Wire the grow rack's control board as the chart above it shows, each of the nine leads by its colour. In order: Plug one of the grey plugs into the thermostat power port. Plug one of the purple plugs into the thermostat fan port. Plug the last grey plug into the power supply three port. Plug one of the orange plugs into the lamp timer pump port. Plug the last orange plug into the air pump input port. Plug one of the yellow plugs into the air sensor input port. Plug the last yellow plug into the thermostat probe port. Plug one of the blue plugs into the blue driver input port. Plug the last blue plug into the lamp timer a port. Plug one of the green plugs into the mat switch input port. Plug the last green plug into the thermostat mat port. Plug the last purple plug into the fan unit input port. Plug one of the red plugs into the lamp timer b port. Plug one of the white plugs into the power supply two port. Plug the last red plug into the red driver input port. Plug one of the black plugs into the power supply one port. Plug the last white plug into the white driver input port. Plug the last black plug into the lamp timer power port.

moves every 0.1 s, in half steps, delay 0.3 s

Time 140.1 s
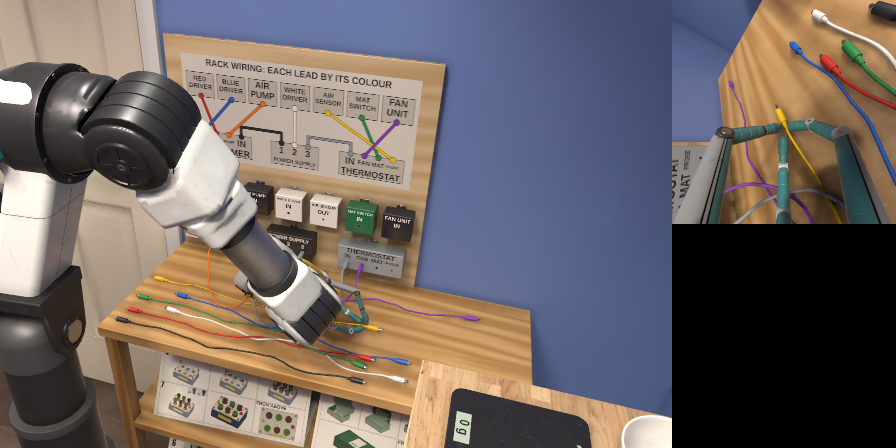C530 R528719506574567504433574497012t500489700i513505699m488505699e495640421

R498498499t500505500i496499501m504499501
R498496499t500506500i495499500m505498500
R498492499t500507499i494498499m506498499
R497486497i492498499m507497499
R497478497t500503499i492497499m508496499
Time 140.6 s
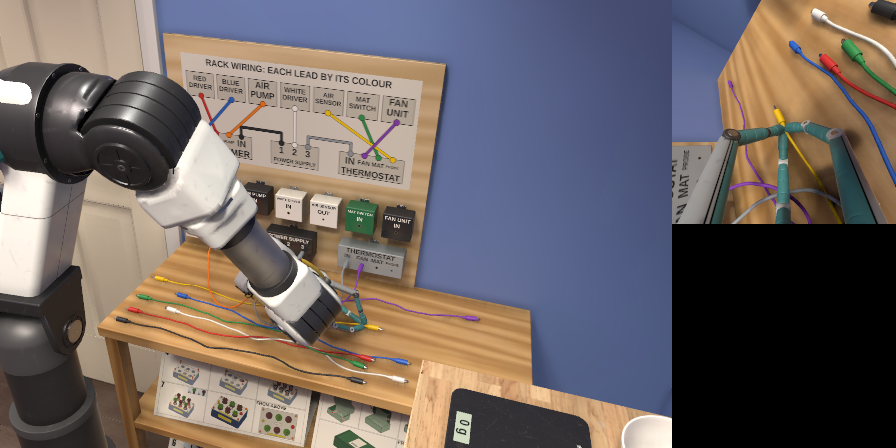C530 R528719506574567504433574497001t500495700i508503700m493503700e495640421

R493464497i492496498
R491454498t500507497i492496496m508495496
R489448498t500514494i484491492m516491492e518488500
R489450498t500520492i476487488m523487488
R492462500t500521491i474486487m525485487
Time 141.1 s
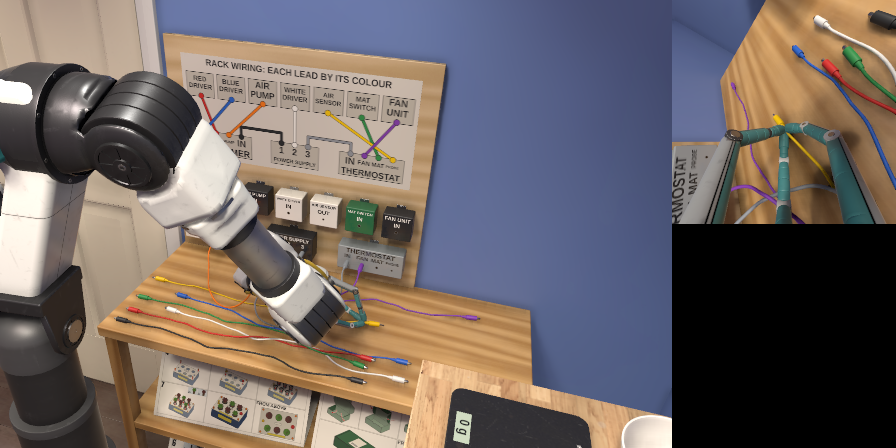C530 R527715506574567504433574497000t500496701i507503702m494503702e496640420

R494480499
hold
hold
hold
R494472501500494498500t500523490i471483485m528482485
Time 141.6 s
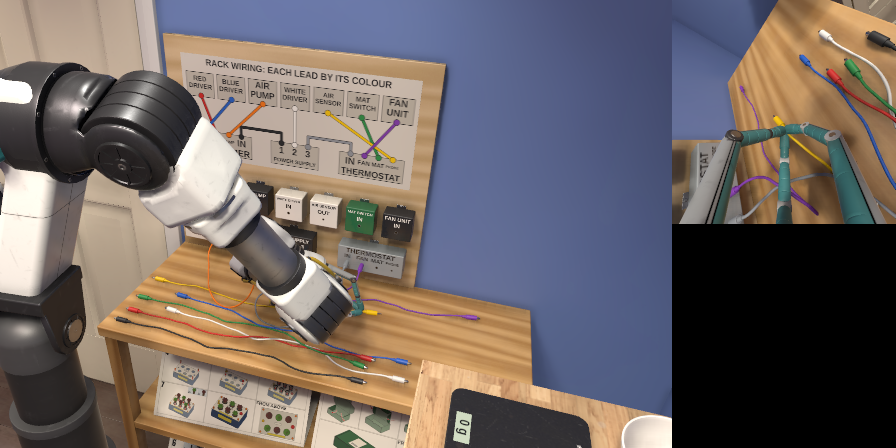C530 R526708506574567504433574497000t500498700i506504701m495504701e499638419

R489446507501484496500t500531484i461477476m538477476
R482410510503470495500t500532484i460476475m539476475
R475388514505458495500m540476475
R465382518504448493500t500531484
R459392520504444491500
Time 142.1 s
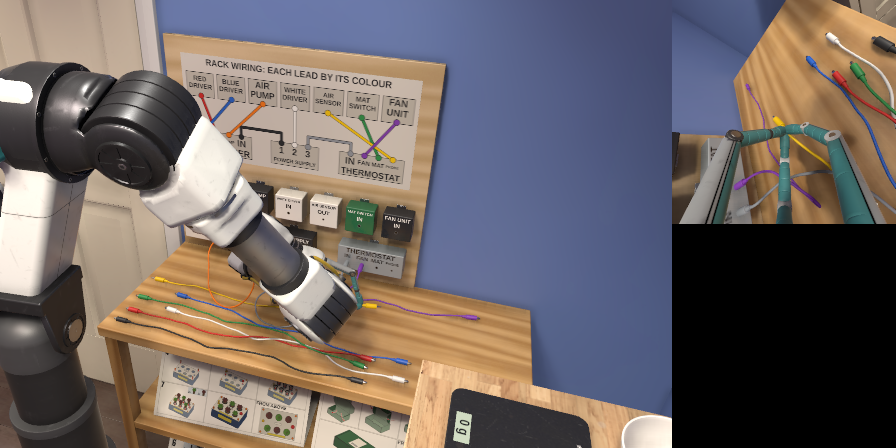C530 R525702507575566508434575494000t500499699i505504701m495504701e501637418

R451414520506444490500
R447432519506444490500
R443452520506442492500
R443462520506442492500
R441468520506442492500
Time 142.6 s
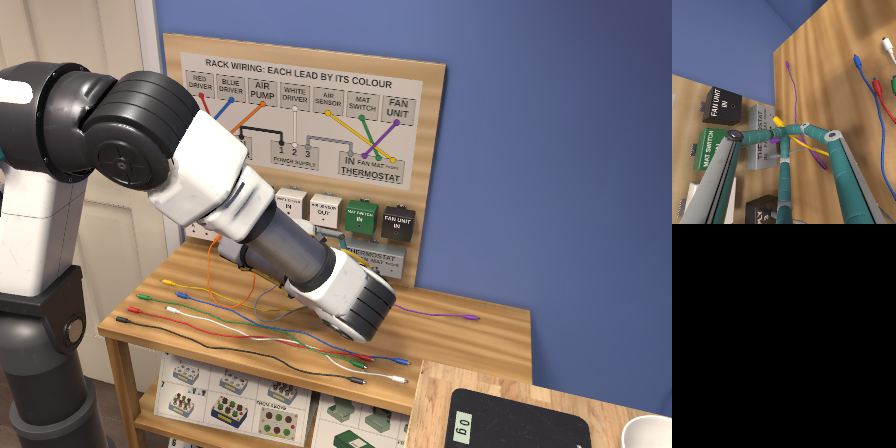C530 R517680514569561539445579473000t500500699i505505701m495505701e514629410

R441470522506442492500
R447476527506444492500
R457486537504448493500
R470498548505454495500
R485508557503462495500
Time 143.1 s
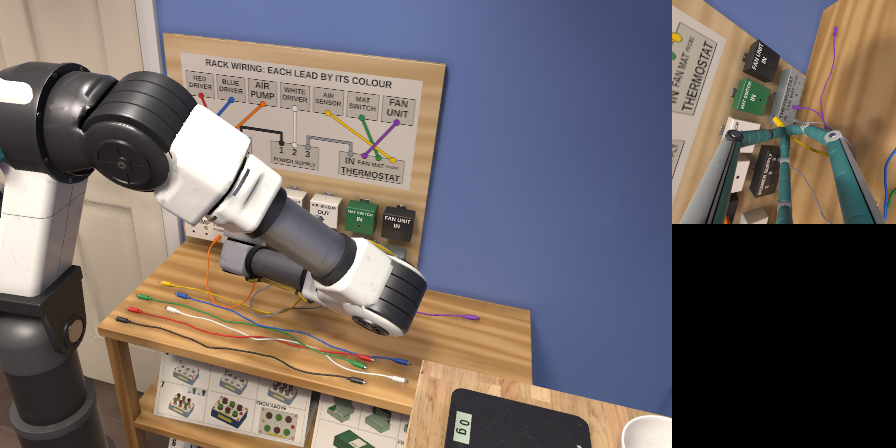C530 R503671520548555568466583456000t500500699i505505701m495505701e524620404

R494514553503472497500
R500512543501482498500
R500508525502490500500
hold
R499498502
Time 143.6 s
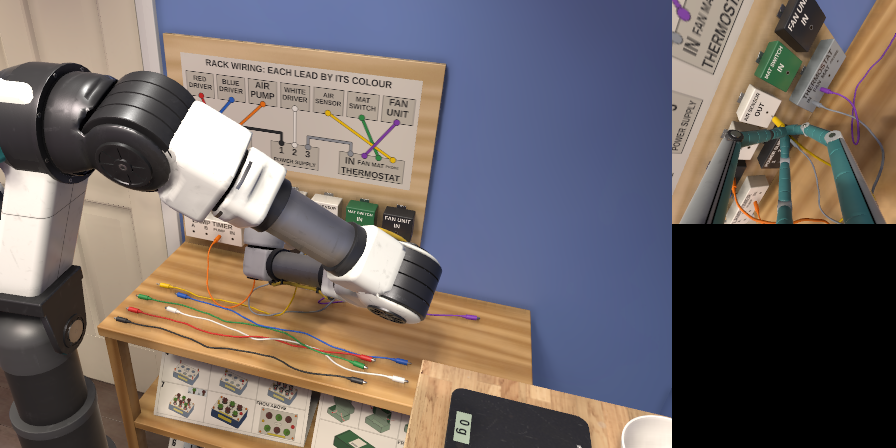C530 R497672532528552581484586451000t500500699i505505701m495505701e529614404

hold
hold
hold
R502492508494500501500
R504488518491502504500
R505486523489502505500
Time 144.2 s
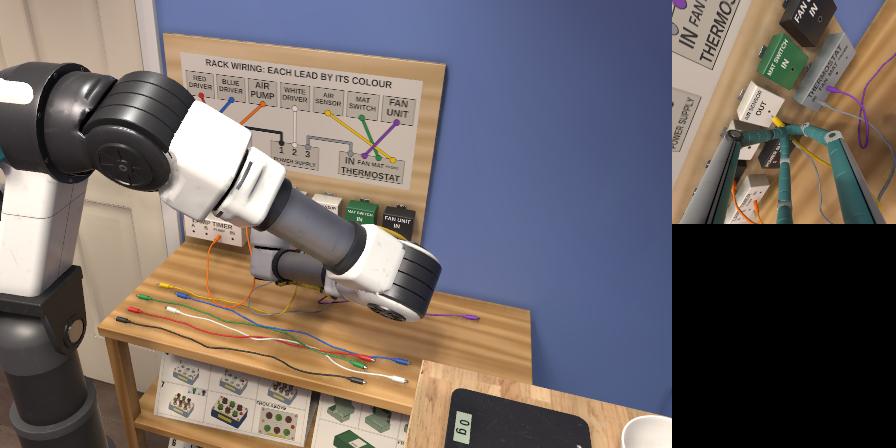C530 R497673535526551582485586451000t500500699i505505701m495505701e529614405

R504490524491502504500
R502494518
R501496514
R500496508
R499496504
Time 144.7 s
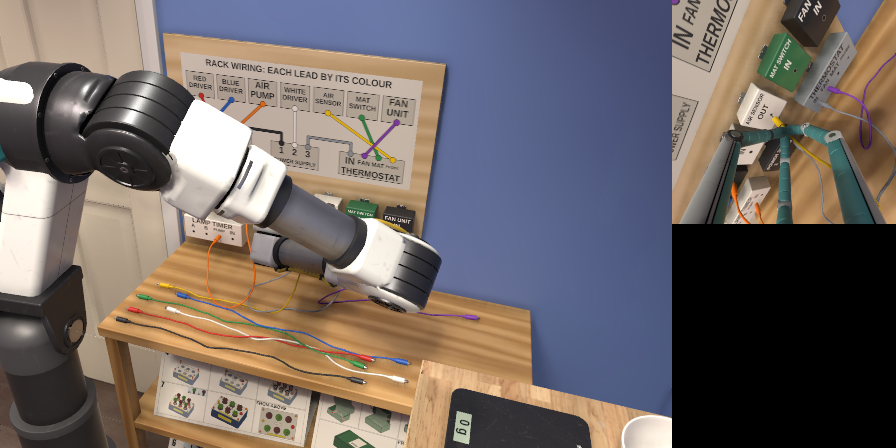C530 R498672538525556579482583447000t500500699i505505701m495505701e529612408

hold
hold
hold
R501494506
R503492512
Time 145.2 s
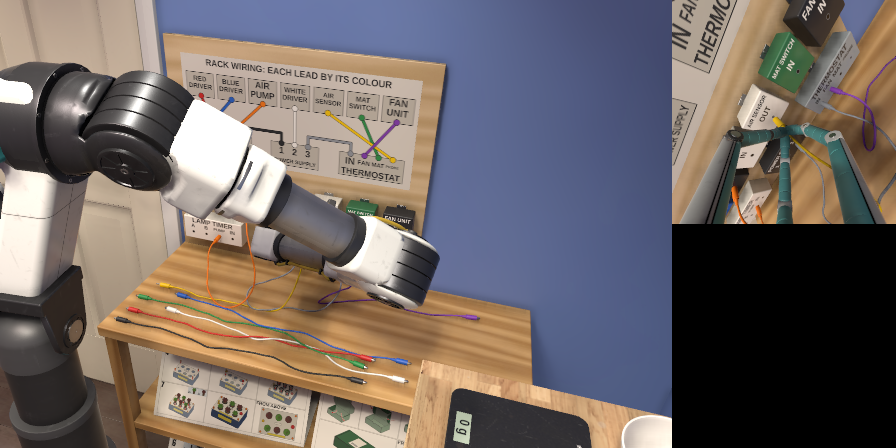C530 R499672540525557578482582446000t500501698i505505701m495505701e529612410

R504490516
R504490518
R504492518
R507492519
R507492523
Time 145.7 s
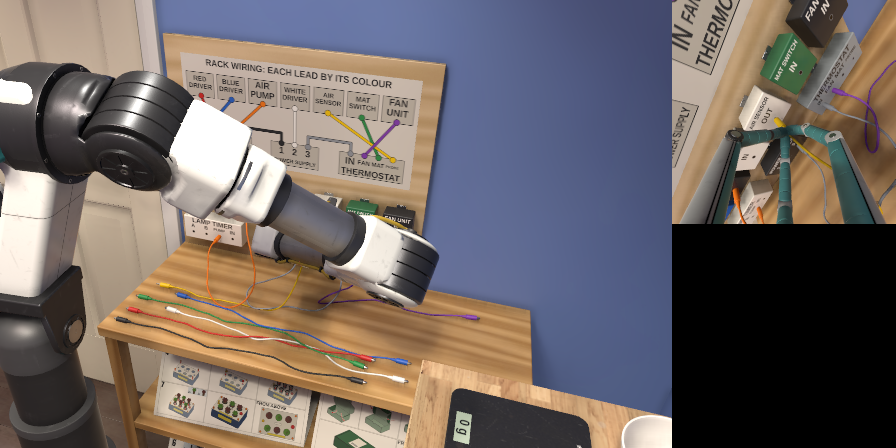C530 R499671541525557578482582445000t500501698i505506701m495505701e528612411

R508492525
R507492523t500528486
hold
hold
hold
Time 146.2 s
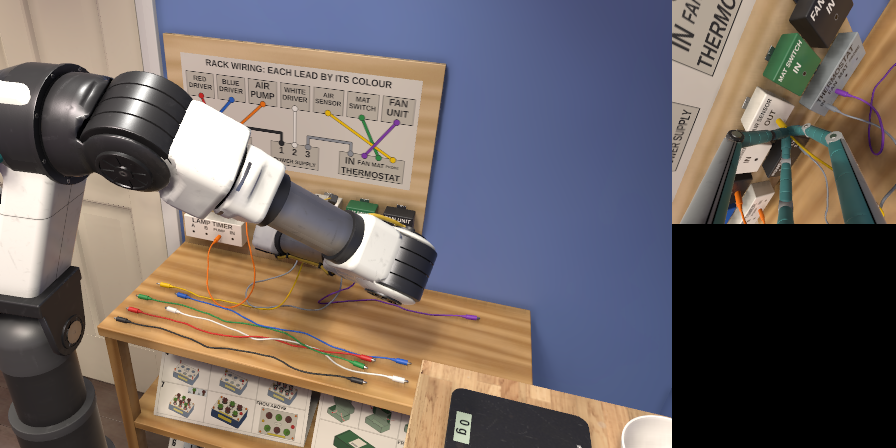C530 R500671543525558578482581445000t500503698i505507701m496507701e528612412

R504494509t500526487m539473475
R501494506t500513492i474480483m526480483
R500494502t500489500i499494495m501494495
R499492496t500472502i516505498m484505498
R497486486t500473503i520507500m480507500
R489484472i518509502
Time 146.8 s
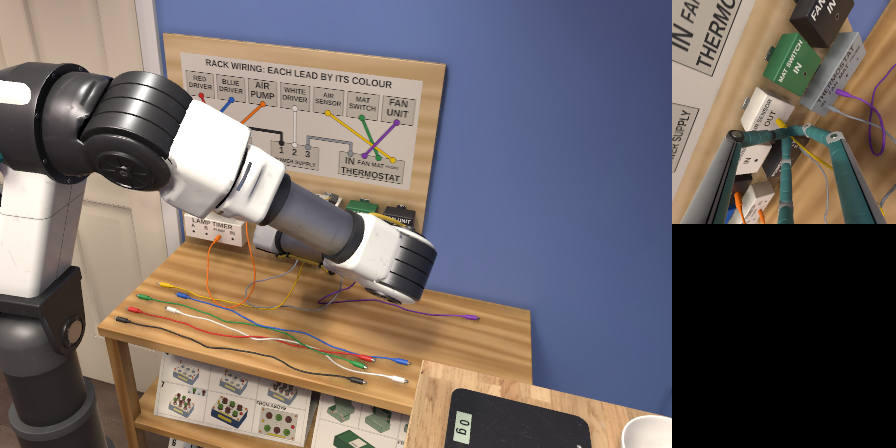C530 R500671543525558577482581445000t500502697i505507700m495507700e528612413

R486474456i507504501m493504501
R481464445
R478448431t500499500i499500500
R470440423500498500500
R452464437498486499500
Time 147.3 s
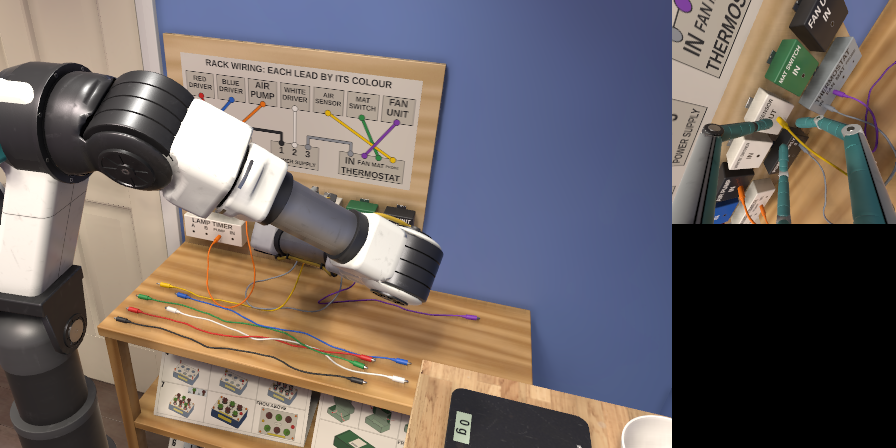C530 R498668539525557578482582446041t500474700i524514699m476513699e530611410

R431500459496470499500
R409530478495454497500
R394542484493444497500
R385546484494438499500
R383546482494438499500
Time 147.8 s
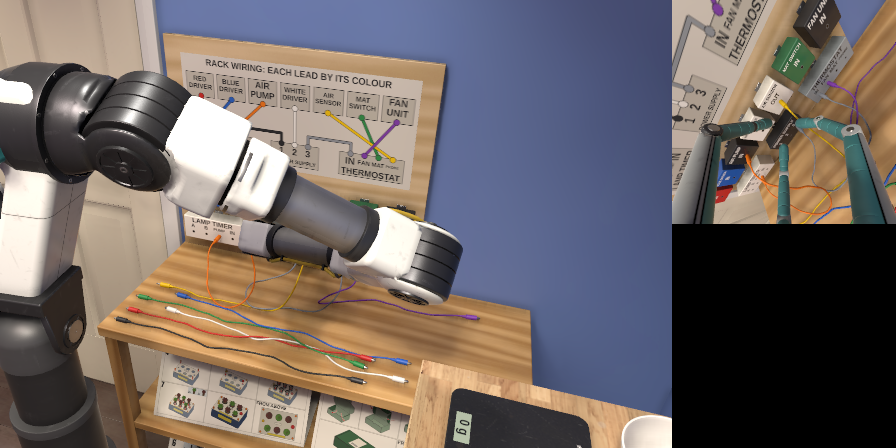C530 R489662526517558580488581443041t500473700i523514699m476514700e534605403

R383548484494438499500
R382548487494438499500
R380548489494436499500
R381550493494438499500
R377558502494438499500
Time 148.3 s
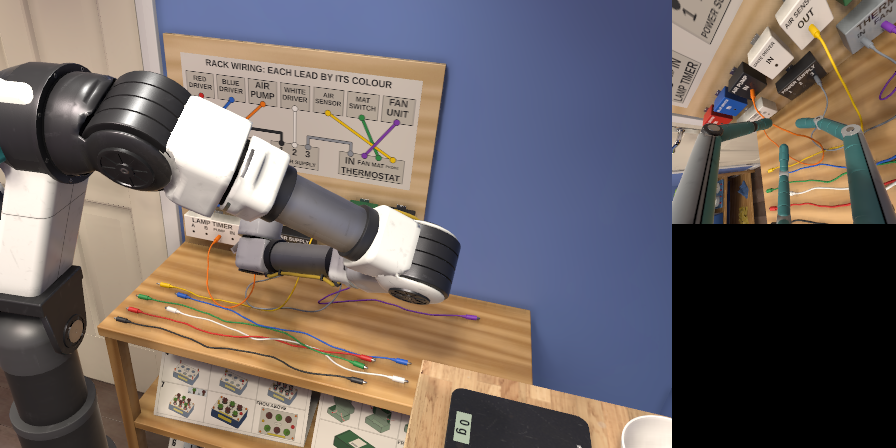C530 R462673523482562576517578440041t500473700i523514699m476514700e534605403

R378566514493442497500
R387570526493452497500
R403568533496464499500
R422564528496478499500
R439556520498488499500
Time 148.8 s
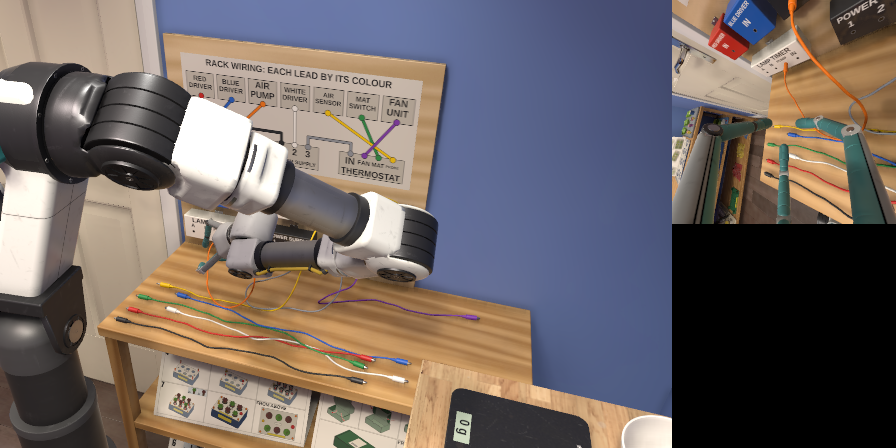C530 R436685521454565560541576449041t500473700i523514699m476514700e530607419

R458540512
R473528506500498500500
R484514502
hold
hold
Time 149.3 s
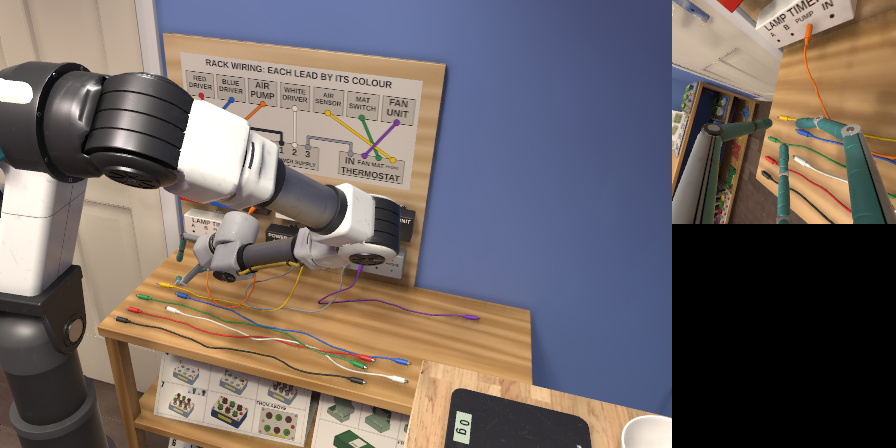C530 R418699527445567549550574456041t500473700i523514699m476514700e519612435

hold
R482524519500496500500t500503500i498499500m503499500
R466552539500492498500t500505500i496498500m504497500
R457576553500490498500t500505500i496498500m504497500
R459580553500490498500t500505500i496498500m504497500
R472568537500492500500t500505500i496498500m505498500
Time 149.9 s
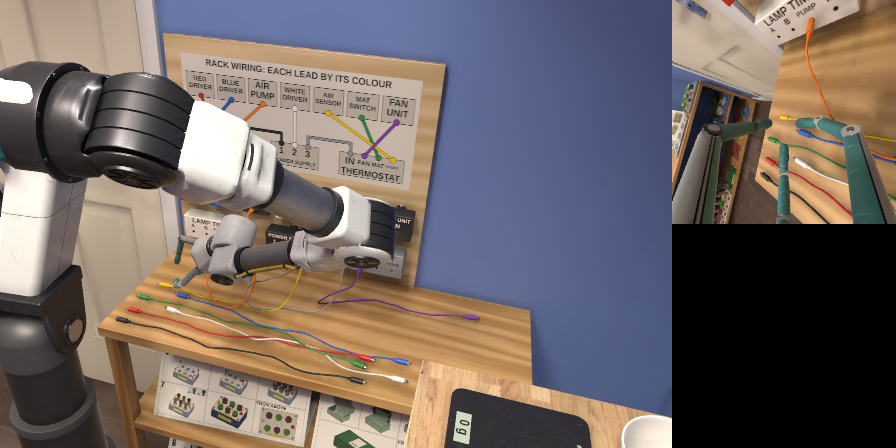C530 R416701528444567549550575456040t500473700i523513699m477513700e517614437

R482550521t500505500i496497500m505498500
R493530506500498500500t500505500i496497500m505498500
Rt500505500i496498500m504497500
R500506498t500505500i496499500m504498500
Rt500505500i496500501m504499501
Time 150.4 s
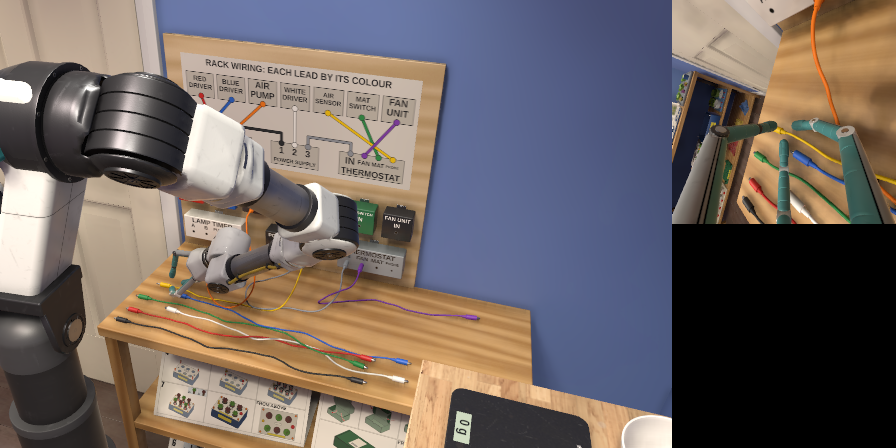C530 R409717537441567545553574459024t500482700i516510699m484509700e503619448

Rt500505500i496500501m504499500
Rt500505500i496500501m505499500
Rt500505500i495499500m505499500
Rt500505500i495499500m505499500
R497496497t500506500i495499500m505499500
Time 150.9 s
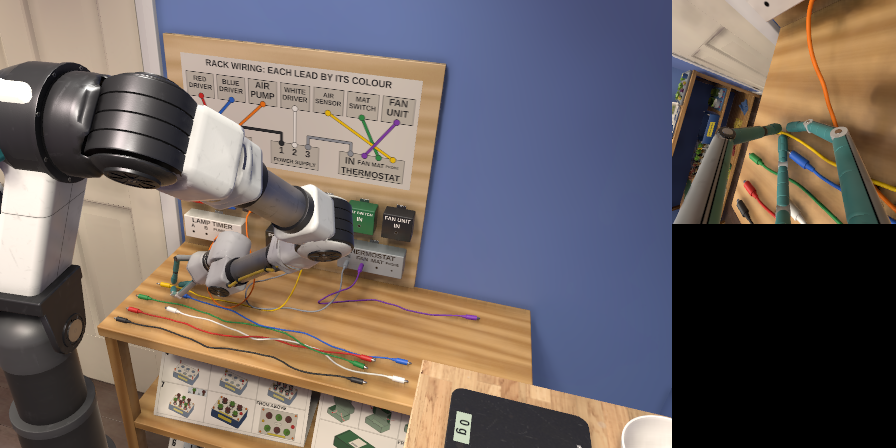C530 R409719537441567545553574460008t500490700i511504699m490504700e502620448

R497494497t500501500i495499500m506498500
R497486497t500501499i494498500
R499478496i493497499m507497499
R503464497i492497498m508496498
R505456495t500505498i492497497m508497497
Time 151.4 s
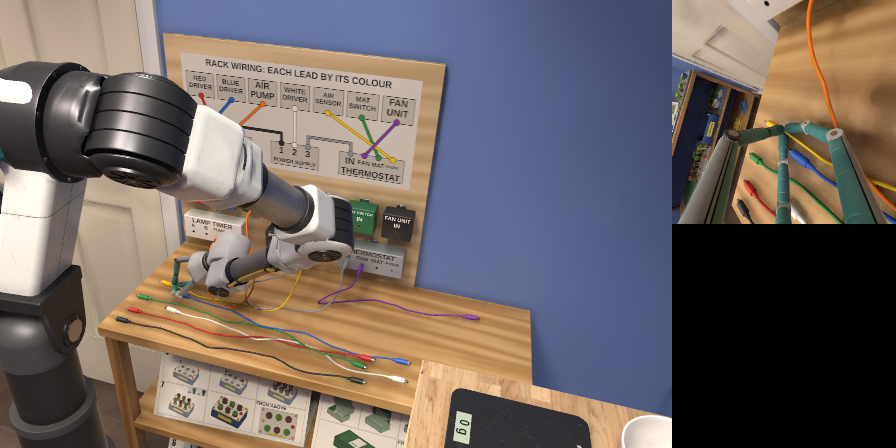C530 R409719537441567545553574460001t500495701i508503700m493503701e502620448

R507448494t500512496i485493493m516492493
R504450493t500518493i477488489m523488489
R504464493t500519492i475487487m525487487
hold
hold
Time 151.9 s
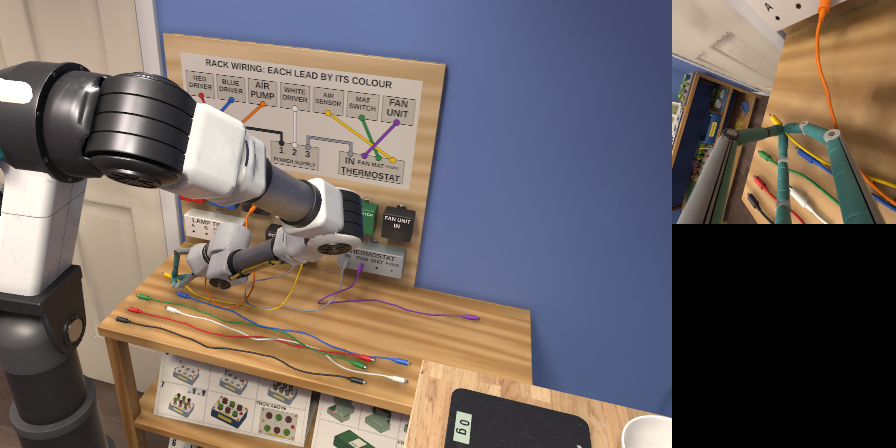C530 R409713537441567545553574460000t500494700i506502701m494502701e506615449

R498498500
hold
hold
hold
hold
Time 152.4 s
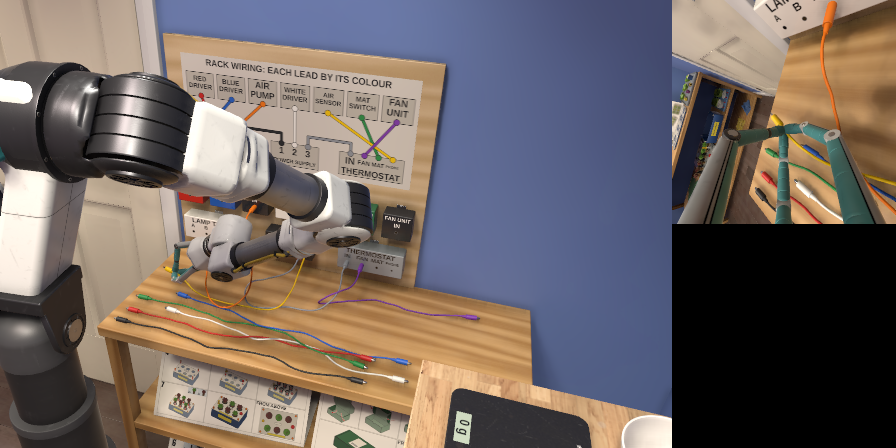C530 R410708536441567545553574459000t500496699i506502701m495502701e509612449

R509486477499504502500t500520491i472485485m528484485
R522474454496508507500t500528486i462479477m538479476e542500451
R543458420491512512500t500529485i461478475m540478475e569494416
R554446397488516517500
R566438386484520518500
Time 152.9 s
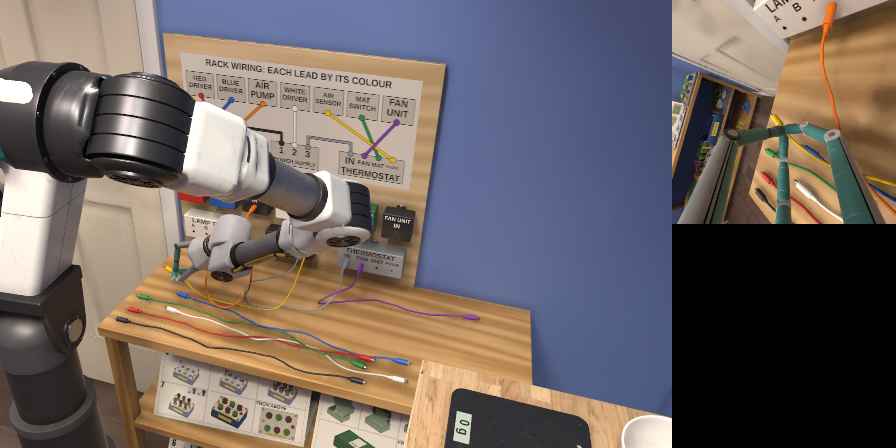C530 R410707535441567545553574459000t500497699i506502701m495502701e509612448

R571438383484522518500t500527487i461477475
R586442392485524514500
R598450401488528509500
R615460420488530503500
R626474434489532498500
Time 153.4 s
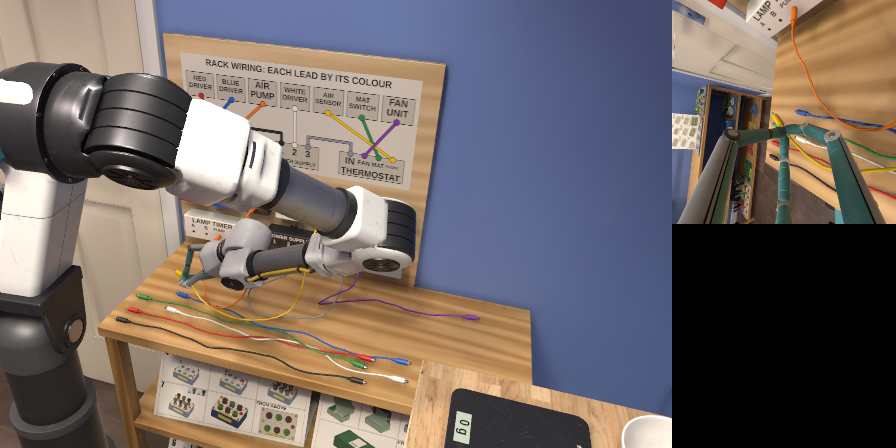C530 R421697517439565546540575447000t500499697i505503700m496503701e526609426

R635482452492532494500
R639490461493532489500
R643492469495532487500
R641492469496530484500
R641492469498530484500
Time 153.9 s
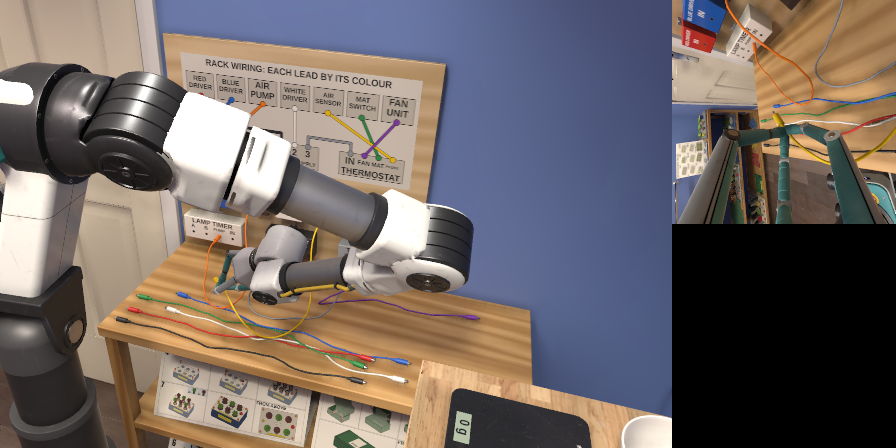C530 R450689498449568553523570432000t500499697i505503700m496503701e538597399

R641492471498528482500
R643494471498528482500
R642494473499526480500
R642496475499526480500
R640498482501526479500
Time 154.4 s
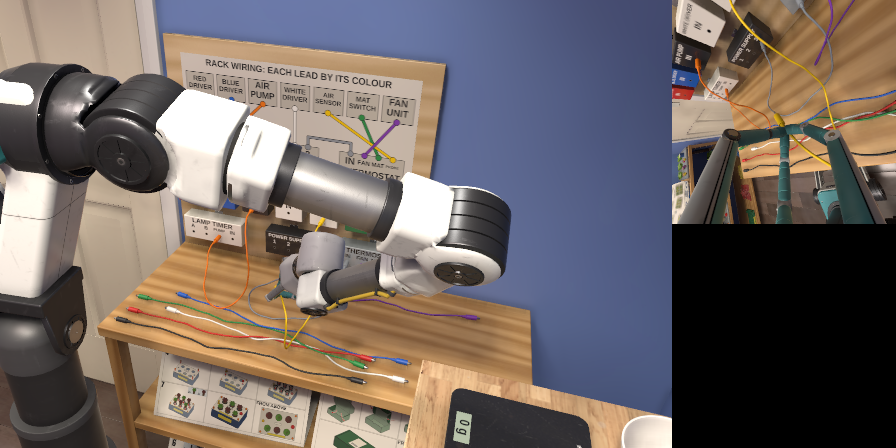C530 R483688492471574561514566426000t500499697i505503700m496504701e543582385

R638506503504526483500
R630516529508526484500
R612530564514526489500
R589540592519526493500
R567546610522526499500
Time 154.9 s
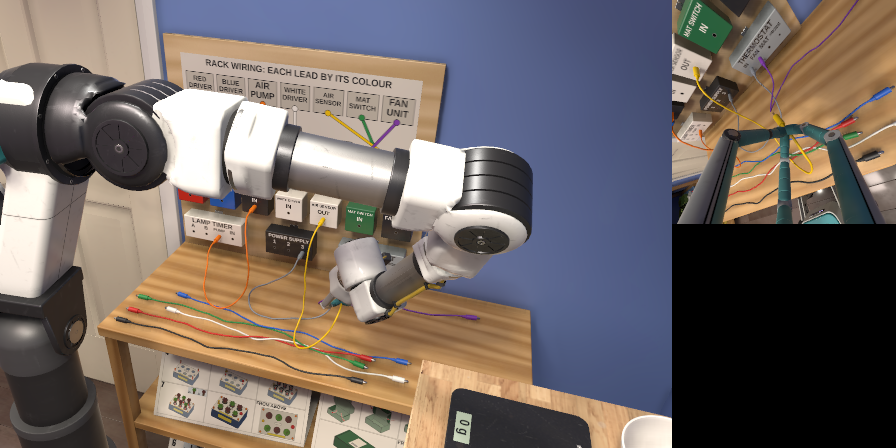C530 R517688488494576564508565424000t500499697i505503700m496504701e545569382

R549548612523526501500
R534542603519524502500
R524534587516520500500
R517522564513516501500
R509514539511514504500
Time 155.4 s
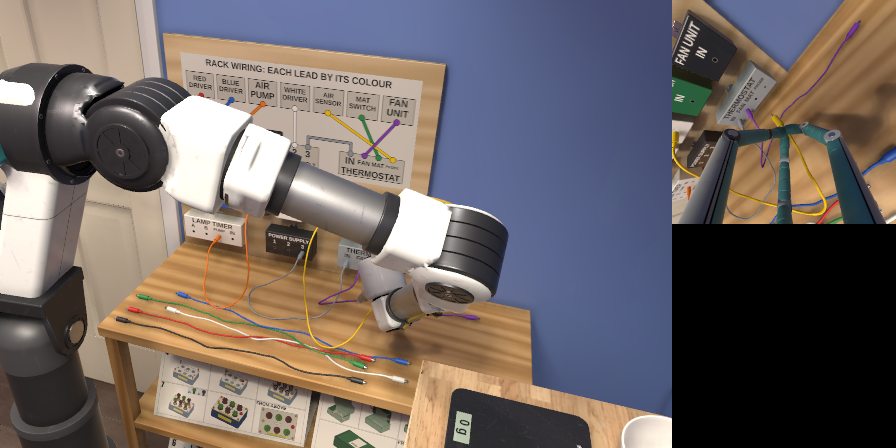C530 R537695505509568573498573432000t500499697i505503700m496503701e540591384

R504504518
R499500506
hold
hold
hold
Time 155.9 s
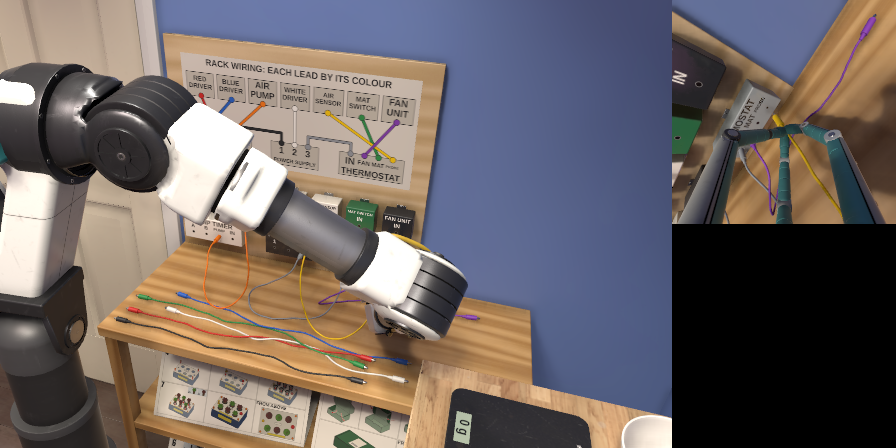C530 R543702521518560578487580441000t500499697i505503700m496503701e533608389

hold
hold
hold
hold
hold
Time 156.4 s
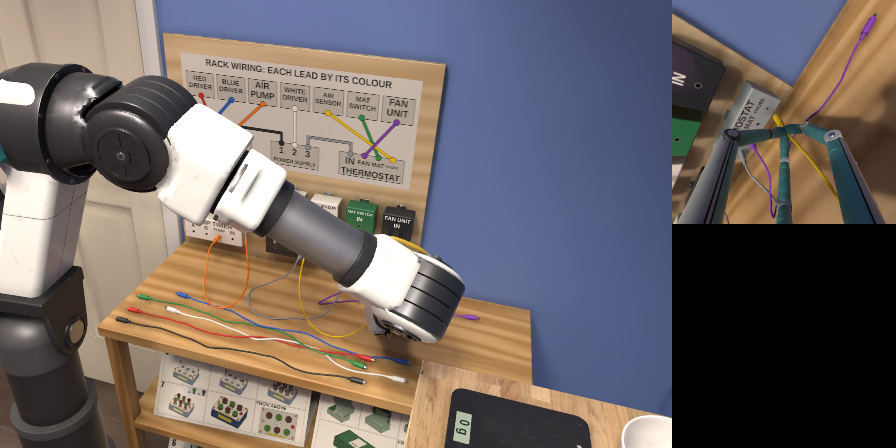C530 R543702522518560578487580441000t500499697i505503700m496503701e532609390

R498494509504498499500
R501494514508498498500
R504494518510498498500
R506496515508498498500
R503496514
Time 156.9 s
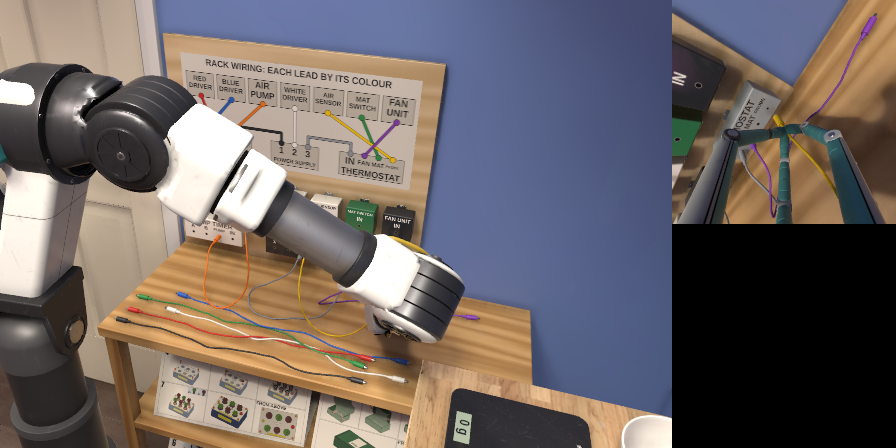C530 R543702522518560578487580442000t500499697i505503700m496503701e532609389

R503496514504500499500
hold
hold
hold
hold
